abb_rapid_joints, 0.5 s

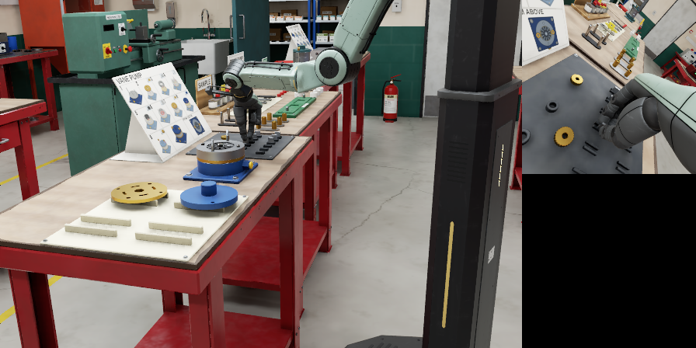R joints -3 20 70 -38 -78 76, 665 -94 42, 2 -5 -100, 37 -93 5, 0, tips 19 45 148, 30 64 150, 8 64 150, -13 50 70. Torso joints 813. Base. Camera -507 1352 490, 58 -76 -30, -80 -60 -2
MoveAbsJ [-2.7,20.2,69.7,-38.4,-77.8,75.5], vmax, fine, tool0;
g_MoveTo 0.0;
Set_thumb [19.3,44.7,148.0];
Set_index [30.3,63.7,150.1];
Set_middle [7.8,63.6,149.7];
Set_ring [-13.4,49.7,70.3];
Set_torso [813.4];
Set_base [0.0,0.0,0.0];

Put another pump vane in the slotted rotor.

MoveAbsJ [-10.2,9.6,94.3,-32.4,-79.9,54.2], vmax, fine, tool0;
Set_thumb [20.4,55.2,144.8];
Set_index [29.1,58.1,148.1];
Set_middle [7.3,58.5,147.3];
Set_ring [-13.4,50.5,68.0];
